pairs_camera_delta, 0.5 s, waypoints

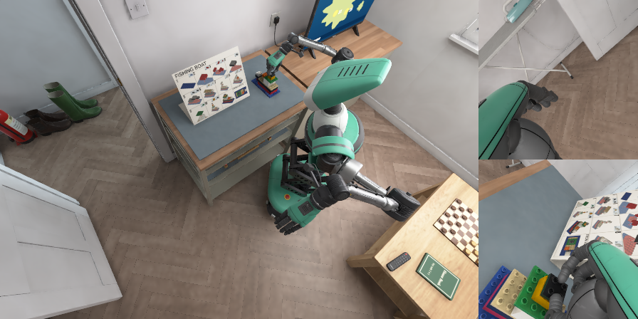R 201 -530 1327, -15 44 89, -77 51 -39, 8, tips 17 31 107, 18 63 108, 6 45 63, -10 42 56, -22 41 51. L 190 208 792, -4 47 88, 86 -43 27, 96, tips 15 12 123, 21 -106 124, 4 -106 125, -13 -107 122, -28 -104 102. Base. Camera 1054, 4 -46 -88

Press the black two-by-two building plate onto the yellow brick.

R: position x=+2 y=+7 z=+13 rotation rx=-0.7 ry=+4.3 rz=-2.2 grip=-8 thumb thumb_x=+1 thumb_y=+11 thumb_z=-5 index index_x=+2 index_y=-11 index_z=-5 middle middle_x=+0 middle_y=+0 middle_z=+0 ring ring_x=+0 ring_y=+0 ring_z=+0 little little_x=+1 little_y=+0 little_z=+1 | L: position x=-1 y=+0 z=+0 | base forward=+0 left=+0 turn_left=+0.0
